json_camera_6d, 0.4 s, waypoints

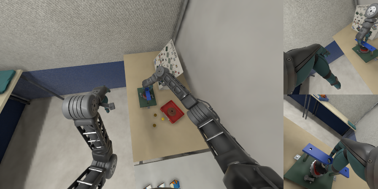R 44 -42 818, 0 45 89, -99 13 -6, 18, tips 15 23 124, 16 66 125, 6 45 63, -10 42 56. L -182 32 508, 0 46 89, 15 88 -45, 96, tips 15 12 123, 21 -106 124, 4 -106 125, -13 -107 122. Base. Head -9 63. Camera 847, 0 -46 -89
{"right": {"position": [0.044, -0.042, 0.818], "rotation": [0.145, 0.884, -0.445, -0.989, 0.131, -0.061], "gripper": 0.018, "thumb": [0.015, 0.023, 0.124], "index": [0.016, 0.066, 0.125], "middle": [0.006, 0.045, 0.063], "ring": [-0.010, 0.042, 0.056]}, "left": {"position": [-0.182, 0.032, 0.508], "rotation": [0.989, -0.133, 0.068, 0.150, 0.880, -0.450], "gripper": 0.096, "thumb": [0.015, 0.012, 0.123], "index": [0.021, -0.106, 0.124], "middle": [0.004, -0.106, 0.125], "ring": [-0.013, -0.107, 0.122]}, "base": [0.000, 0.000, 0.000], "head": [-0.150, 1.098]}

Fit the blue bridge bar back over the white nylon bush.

{"right": {"position": [0.044, -0.037, 0.829], "rotation": [0.153, 0.882, -0.445, -0.988, 0.139, -0.065], "gripper": 0.002, "thumb": [0.016, 0.039, 0.120], "index": [0.018, 0.051, 0.121], "middle": [0.006, 0.044, 0.064], "ring": [-0.010, 0.042, 0.056]}, "left": {"position": [-0.182, 0.031, 0.508], "rotation": [0.989, -0.134, 0.068, 0.150, 0.880, -0.450], "gripper": 0.096, "thumb": [0.015, 0.012, 0.123], "index": [0.021, -0.106, 0.124], "middle": [0.004, -0.106, 0.125], "ring": [-0.013, -0.107, 0.122]}, "base": [0.000, 0.000, 0.000], "head": [-0.150, 1.097]}
